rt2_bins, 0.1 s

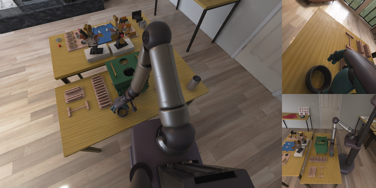R 326 244 66, 0 0 -100, -11 99 0, 85, tips 15 -3 124, 24 96 125, 6 97 125, -10 40 66, -21 39 59. Base. Camera 6 146 881, 46 -7 -88, -14 -99 0

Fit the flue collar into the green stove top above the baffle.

0 128 128 128 128 128 128 30 128 128 128 128 128 128 128 128 128 128 128 128 128 128 128 128 128 128
